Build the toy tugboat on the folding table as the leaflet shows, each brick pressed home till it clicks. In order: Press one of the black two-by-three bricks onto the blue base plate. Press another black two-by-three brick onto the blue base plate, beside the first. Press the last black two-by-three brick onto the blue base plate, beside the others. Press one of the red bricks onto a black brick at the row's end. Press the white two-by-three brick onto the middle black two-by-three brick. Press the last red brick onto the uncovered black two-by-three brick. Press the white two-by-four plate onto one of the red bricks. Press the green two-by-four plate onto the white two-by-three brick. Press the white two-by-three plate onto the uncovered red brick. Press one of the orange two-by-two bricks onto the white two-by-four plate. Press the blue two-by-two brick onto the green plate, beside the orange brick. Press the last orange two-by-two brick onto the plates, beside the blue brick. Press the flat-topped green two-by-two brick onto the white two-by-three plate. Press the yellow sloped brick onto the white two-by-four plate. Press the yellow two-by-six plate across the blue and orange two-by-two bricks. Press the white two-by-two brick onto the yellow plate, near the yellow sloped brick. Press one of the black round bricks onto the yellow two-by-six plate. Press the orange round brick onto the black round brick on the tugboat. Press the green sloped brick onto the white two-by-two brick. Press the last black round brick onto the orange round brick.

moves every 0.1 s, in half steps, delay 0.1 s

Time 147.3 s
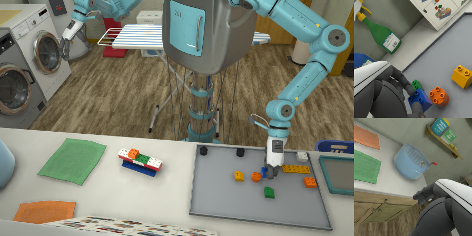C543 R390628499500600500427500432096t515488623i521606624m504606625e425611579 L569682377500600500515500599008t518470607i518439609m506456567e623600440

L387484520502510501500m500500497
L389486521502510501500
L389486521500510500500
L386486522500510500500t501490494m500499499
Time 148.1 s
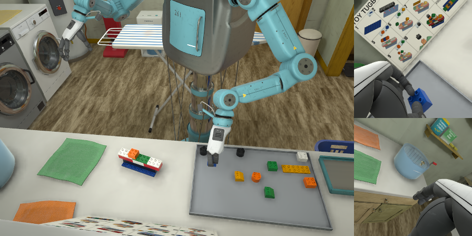C543 R390628499500600500427500432096t515488623i521606624m504606625e425611579 L522677386500600500528499596008t518470607i518438609m506455563e595622434

L387486520499510502500e409530489
L389488521500510500500
L389490521500510500500
L387494520500510500500
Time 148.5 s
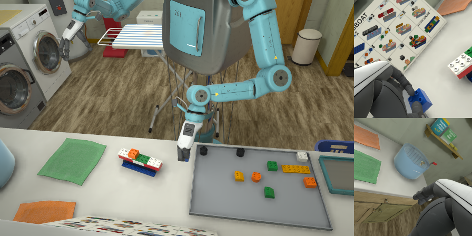C543 R390628499500600500427500432096t515488623i521606624m504606625e425611579 L498674390501600500534500594008t518469607i518438609m506455563e575628432

L386498522500508500500
L390500520500508500500
L395500519500510503500
L415502517500510503500
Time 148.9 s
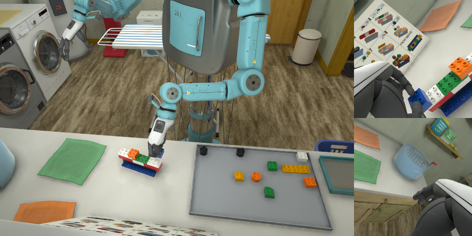C543 R390628499500600500427500432096t515488623i521606624m504606625e425611579 L474673394501600500540499591008t519469607i518438609m506455563e553629434

L444506512
L471506505499504502500
L489504501
hold
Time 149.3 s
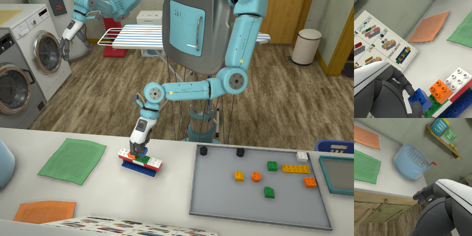C543 R390628499500600500427500432096t515488623i521606624m504606625e425611579 L463674397500600500545500589008t519469607i518438609m506455563e546628435

hold
hold
hold
L500508500
L499518502498498499500
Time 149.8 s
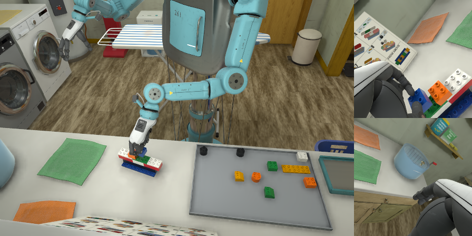C543 R390628499500600500427500432096t515488623i521606624m504606625e425611579 L463675396500600500545500589008t519469607i518438609m506455563e546628435

L499522502
L497520500
L497516500
L494510501
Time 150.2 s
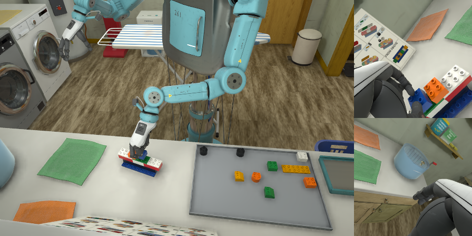C543 R390628499500600500427500432096t515488623i521606624m504606625e425611579 L463679397500600499544501590008t519469607i518438609m506455563e545628436

L496506499
L497504498
L497504498
L498504499
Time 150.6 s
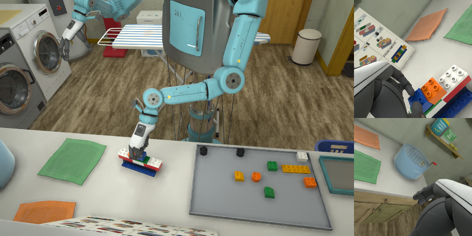C543 R390628499500600500427500432096t515488623i521606624m504606625e425611579 L462680396500600499544501590008t519469607i518438609m506455563e544628436

L500508500
L503514500
L504518501
L506522502501500498500
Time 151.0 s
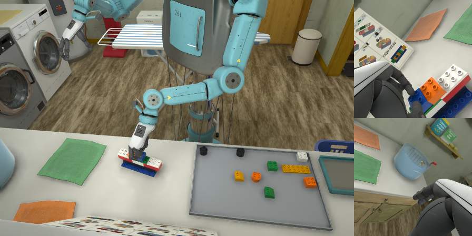C543 R390628499500600500427500432096t515488623i521606624m504606625e425611579 L462681396500600499544501590008t519469606i518438609m506455563e544628437

L506522502
L506524502502500497500
L506524502
hold
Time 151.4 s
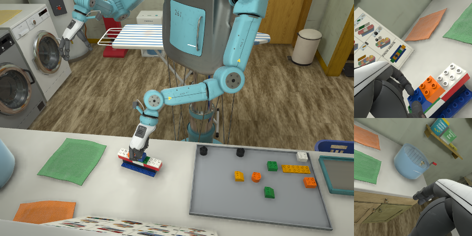C543 R390628500500600500427500432096t515488623i521606624m504606625e425611579 L462682396499600499545501590008t519469606i518438608m506455563e544628437

hold
L504516501e501498496
L503508500501500498500t500493498i501509497
L502502501t500498499i500503499
L500498500t500501500i500499500
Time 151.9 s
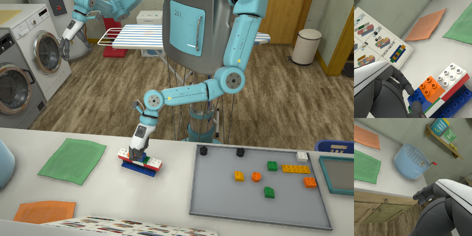C543 R390628499500600500427500432096t515488623i521606624m504606625e425611579 L462682396500600499545501589008t519469606i518438608m506455563e545628436

L500496500500498500500t500502500
L500494500t500503501i500497500
L506488499t500503500i500497500
L518482497t499503500i499495500m500501505
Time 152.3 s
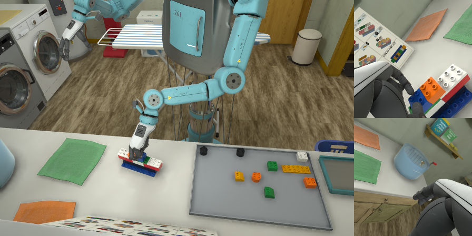C543 R390628499500600500427500432096t515488623i521606624m504606625e425611579 L462680396500600499544501590012t519472607i518435608m506455563e545628436

L547482492m500502507
L577488487500498500500i499498500m500501508
L598496483500496500500t499501500m500500506
L605500481500496500500m500500504
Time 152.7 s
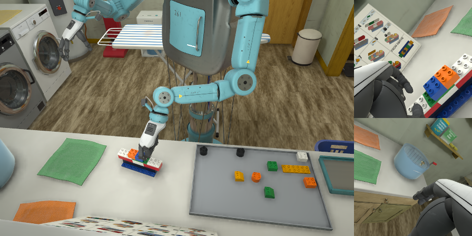C543 R390628499500600500427500432096t515488623i521606624m504606625e425611579 L477678394499600499543501590015t518474606i517432608m506457571e559630434

L607502481501494498500m500500503
L607502481501494498500e600484490
L609504482501494498500e600476490
L607506481500494500500
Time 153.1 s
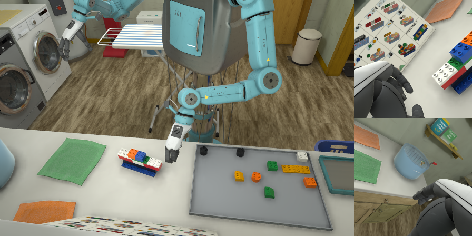C543 R390628499500600500427500432096t515488623i521606624m504606625e425611579 L499678390500600499539501592015t517474606i517432608m506457574e581627432

L607506481500494500500
L607506481500494500500
L607506481501494498500
L606506482501494498500
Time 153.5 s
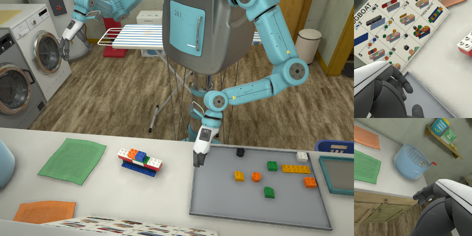C543 R390628499500600500427500432096t515488623i521606624m504606625e425611579 L522679386500600499535501594015t517474606i517432608m506457574e600619432

L606506482500494500500
L607506481500494500500e571432500
L607506481
L607506481501496498500
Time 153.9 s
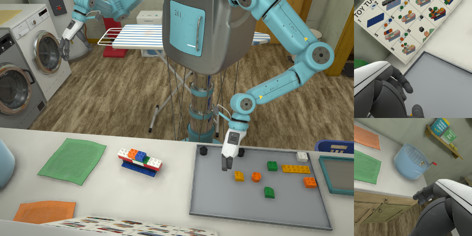C543 R390628499500600500427500432096t515488623i521606624m504606625e425611579 L545680382500600500532501595015t517474606i517432608m506457574e615605433

L607508481501494498500
L607508481500494500500
L609508482500494500500
L609506482498494499500
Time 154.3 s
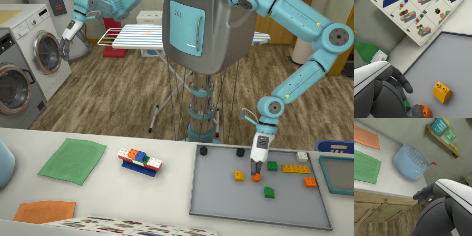C543 R390628499500600500427500432096t515488623i521606624m504606625e425611579 L567682378499600500528500596015t517474606i517432608m506457574e625593436

L609506482500494497500
L609508482501494498500
L609508482500494500500
L607506481500494500500
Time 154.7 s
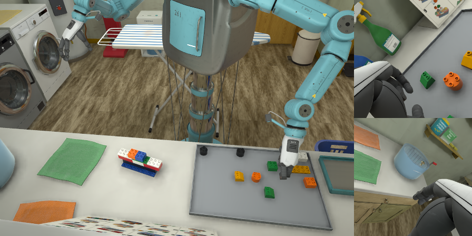C543 R390628499500600500427500432096t515488623i521606624m504606625e425611579 L590683374499600500524500597015t517474606i517432608m506457574e630586440

L602506484500494497500
L589506484500494497500e505494507
L566504488500494500500e504500508
L542502492e502502504
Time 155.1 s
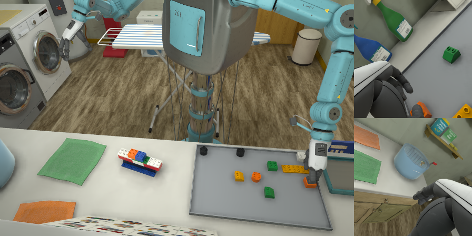C543 R390628499500600500427500432096t515488623i521606624m504606625e425611579 L609684370500600500520500598015t517474606i517432608m506457574e631583440

L521502496e500502503
Le500502503
L500500500
hold
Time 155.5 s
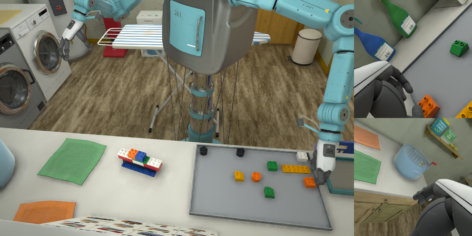C543 R390628499500600500427500432096t515488623i521606624m504606625e425611579 L612684370500600500520500598015t517474606i517432608m506457574e631584441

hold
hold
L500512500500494500500
L501526498500490500500
L501534498500490500500
